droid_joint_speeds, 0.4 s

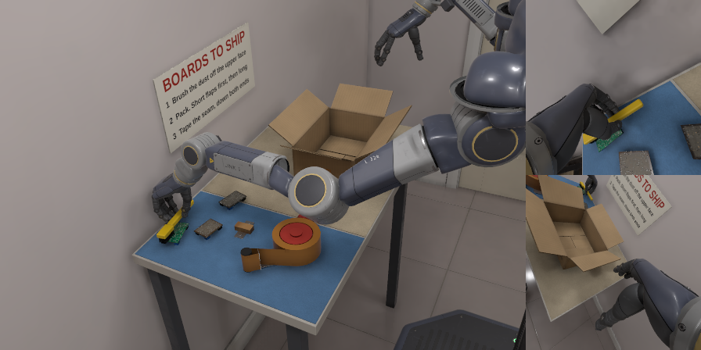R joints 85 64 -51 100 86 -98 -30, 403 -395 216, 0 0 -100, 82 57 0, 96, tips 15 -12 123, 21 106 124, 4 106 125, -13 107 122, -28 104 102. L joints 22 66 -54 34 38 -52 15, 738 279 35, -1 0 -100, -99 -12 1, 11, tips 15 -32 124, 21 -59 126, 4 -58 125, -13 -57 122, -28 -55 109. Torso joints 555. Base. Camera 14 971 788, 46 -69 -57, -86 -50 -9

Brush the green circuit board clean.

[-0.01, 0.00, 0.00, -0.01, 0.00, 0.00, 0.00, 0.00, 0.000, 0.000, 0.000, 0.000, 0.000, 0.000, 0.000, 0.000, 0.000, 0.000, 0.000, 0.000, 0.000, 0.000, 0.000, -0.19, 0.02, -0.11, 0.01, -0.08, -0.03, 0.31, 1.00, 0.000, 0.000, 0.000, 0.000, 0.000, 0.000, 0.000, 0.000, 0.000, 0.000, 0.000, 0.000, 0.000, 0.000, 0.000, 0.000, 0.000, 0.000, 0.000]
